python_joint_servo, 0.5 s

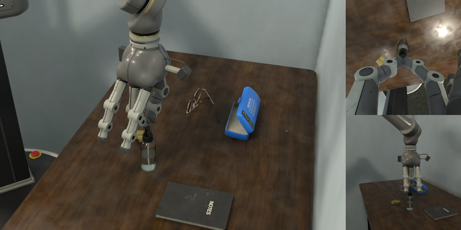R joints -58 54 -42 90 27 62 47, 588 296 875, 0 0 -100, 44 -90 0, 0, tips 0 -13 176, 30 111 168, 0 7 178, -30 111 167. Torso joints 780. Camera 1334 -64 1444, -72 41 -56, 49 87 1
arm.servo_j([-1.011, 0.950, -0.739, 1.576, 0.467, 1.082, 0.823])
arm.gripper.move(0.000)
arm.move_thumb(0.000, -0.013, 0.176)
arm.move_index(0.030, 0.111, 0.168)
arm.move_middle(0.000, 0.007, 0.178)
arm.move_ring(-0.030, 0.111, 0.167)
torso.move(0.780)

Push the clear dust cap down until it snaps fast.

arm.servo_j([-1.000, 0.975, -0.723, 1.567, 0.486, 1.062, 0.824])
arm.move_thumb(0.000, -0.009, 0.174)
arm.move_index(0.030, 0.110, 0.168)
arm.move_middle(0.000, 0.001, 0.175)
